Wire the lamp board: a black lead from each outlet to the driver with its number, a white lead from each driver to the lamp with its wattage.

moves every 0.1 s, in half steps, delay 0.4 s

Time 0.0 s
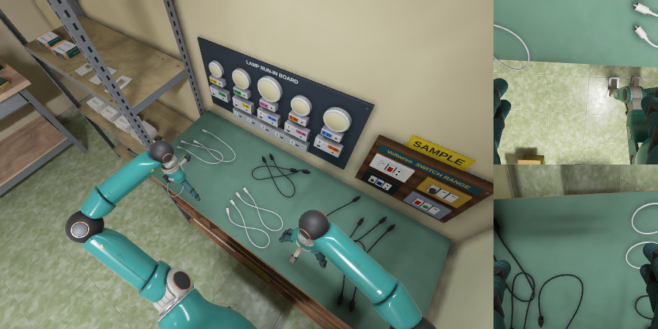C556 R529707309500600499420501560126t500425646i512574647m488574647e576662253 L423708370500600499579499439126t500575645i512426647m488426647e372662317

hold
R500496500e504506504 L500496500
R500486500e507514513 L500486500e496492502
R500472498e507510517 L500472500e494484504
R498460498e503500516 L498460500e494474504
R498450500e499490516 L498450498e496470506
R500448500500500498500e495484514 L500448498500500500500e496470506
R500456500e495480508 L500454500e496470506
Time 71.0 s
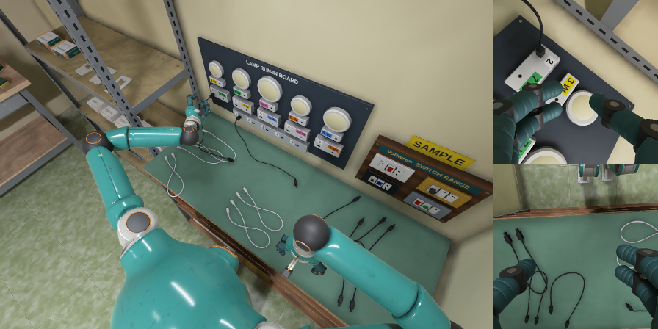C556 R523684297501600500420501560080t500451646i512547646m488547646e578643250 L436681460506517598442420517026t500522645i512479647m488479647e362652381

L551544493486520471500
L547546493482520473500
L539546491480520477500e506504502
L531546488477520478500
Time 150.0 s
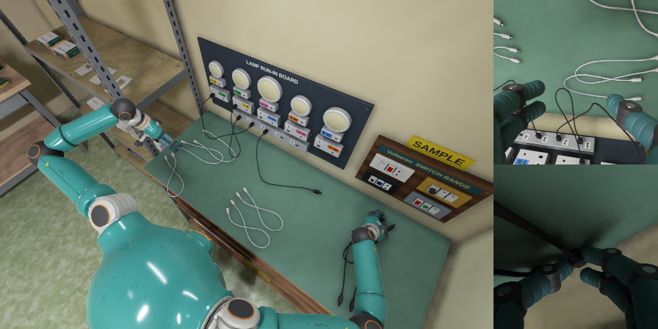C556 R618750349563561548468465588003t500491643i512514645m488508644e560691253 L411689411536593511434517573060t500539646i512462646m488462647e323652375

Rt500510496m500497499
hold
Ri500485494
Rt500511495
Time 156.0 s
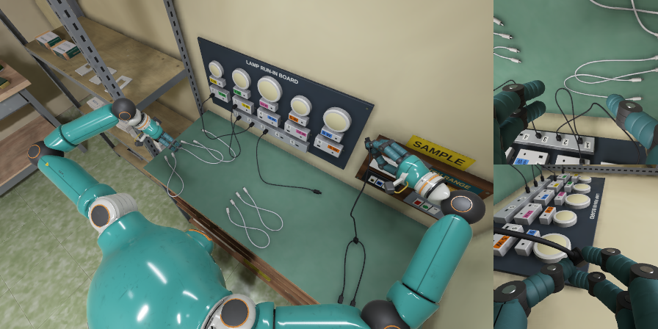C556 R574640360452521585479403512000t500492644i512513646m488499642e562662257 L411689411536593511434517573060t500539646i512462646m488462647e323652375

R433500566489488509500
R435512576491492511500
R439524578495496514500e495512550
R439532574499498514500e495518540
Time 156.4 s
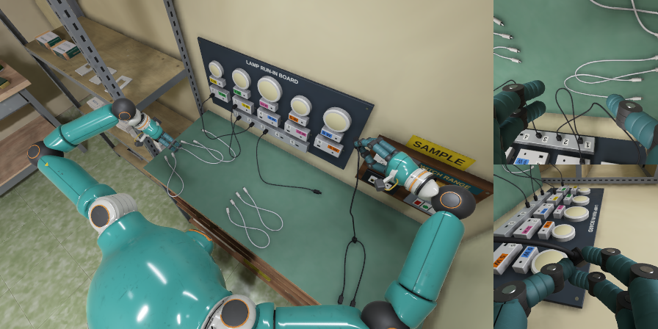C556 R563638364445524580483403517000t500492644i512513646m488499642e562662261 L411689411536593511434517573060t500539646i512462646m488462647e323652375

R441540570501502514500
R439548568501506514500
R442554564501510514500
R442560560503512514500
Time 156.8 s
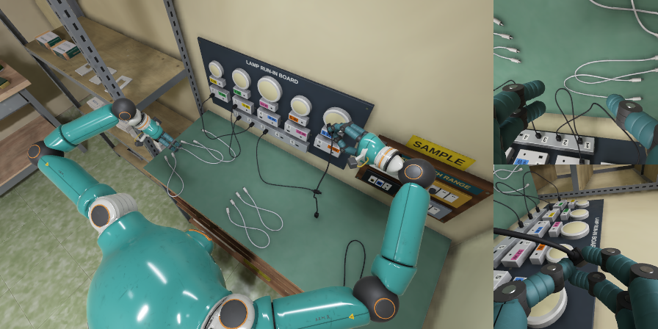C556 R549642381440522577491403520000t500492644i512513646m488499642e561664273 L411689411536593511434517573060t500539646i512462646m488462647e323652375

R442564556505514516500t500515493i500476489e493542514
R442566554505516516500
R444568552505518516500
R444576550505520516500
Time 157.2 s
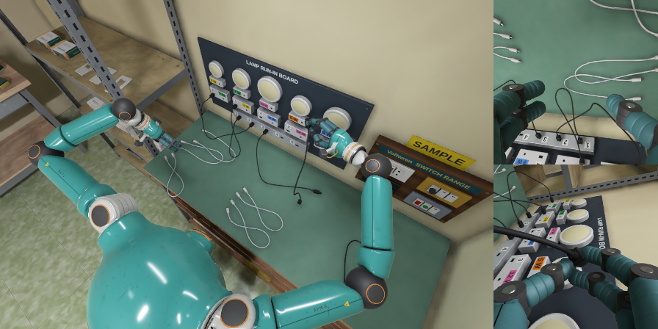C556 R536654395443514581503402519000t500492644i512513646m488499642e560674279 L411689411536593511434517573060t500539646i512462646m488462647e323652375

R445574546507522519500
R445574544507524519500
R445576542505524518500
R447574541507526519500e484466553
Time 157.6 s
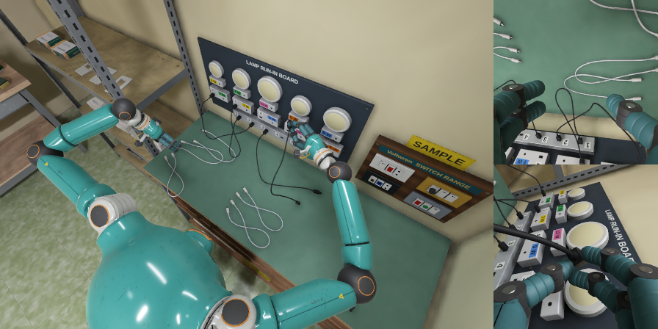C556 R523669407453505588518403515000t500491645i512513646m488499642e557683282 L411689411536593511434517573060t500539646i512462646m488462647e323651375

R451576539507528519500
R453582539505530520500
R457572537505530520500
R464568536503530518500e444568554
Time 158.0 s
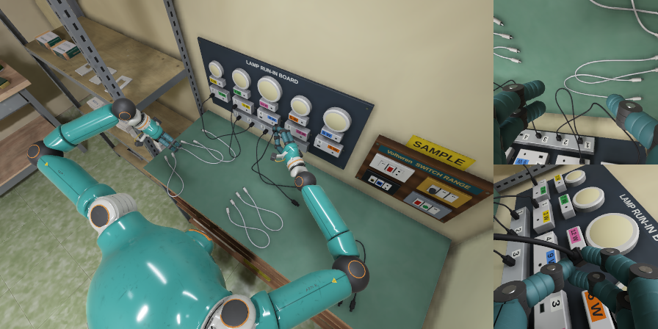C556 R511685417469494595534406505000t500491645i512513646m488499642e555681291 L411689411536593511434517573060t500539646i512462646m488462647e323652375

R474548530503526516500
R484532525501520512500
R493512516502510506500
R498504504
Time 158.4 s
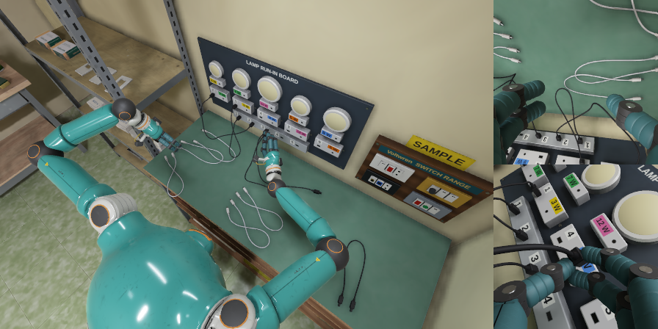C556 R502702425492488599548412493000t500491645i512513646m488499642e544692304 L411689411536593511434517573060t500539646i512462646m488462647e323652375

hold
hold
hold
hold
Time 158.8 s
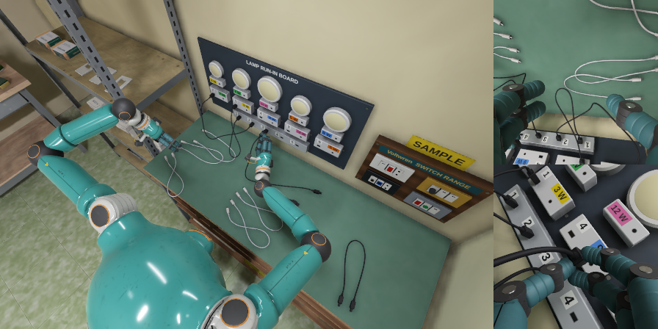C556 R500706428502487599552415488000t500491645i512513646m488499642e538697309 L411689411536593511434517573060t500539646i512462646m488462647e323652375

hold
R488498523498500502500
R475496546
R470494556496498502500
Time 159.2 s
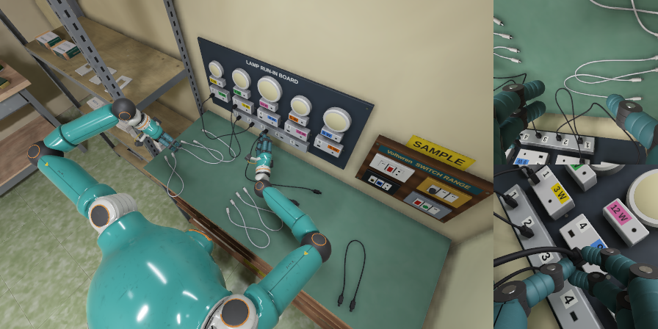C556 R500706428502487599552415488000t500491645i512513646m488499642e539697309 L411689411536593511434517573060t500539646i512462646m488462647e323652375

R476496557496498502500
R487494547498498502500
R496498536498500502500
R502498526498500502500
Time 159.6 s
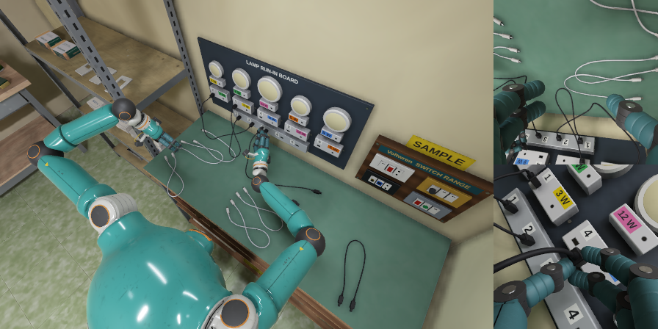C556 R496705436501489599553416490000t500491645i512513646m488499642e532696315 L411689411536593511434517573060t500539646i512462646m488462647e323652375

R505500518
R505500508
hold
R500500500
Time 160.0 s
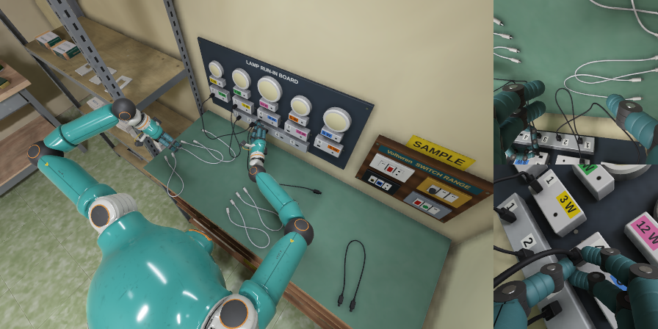C556 R494705445501491600554416492000t500491645i512513646m488499642e526695321 L411689411536593511434517573060t500539646i512462646m488462647e323652375

hold
hold
hold
Ri500476488
hold
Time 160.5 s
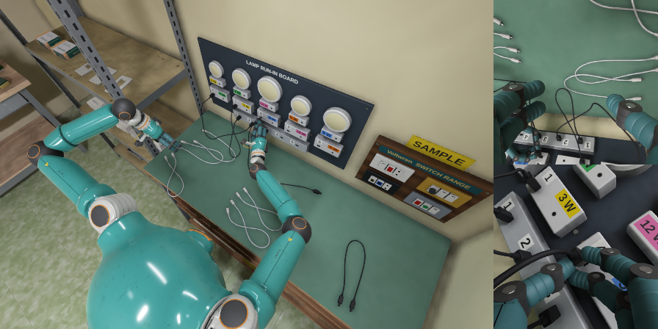C556 R495705446501491600554416492000t500491645i512513646m488499642e525695321 L411689411536593511434517573060t500539646i512462646m488462647e323652375

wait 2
R502500502498500500500
R504500504496500500500
R504500504
R506500506
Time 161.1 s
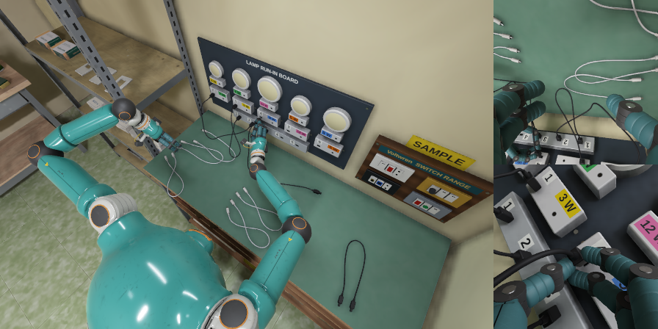C556 R494705446501491600554416492000t500491645i512513646m488499642e525695321 L411689411536593511434517573060t500539646i512462646m488462647e323652375

R505500508
R505498508
R508500507
R510500507
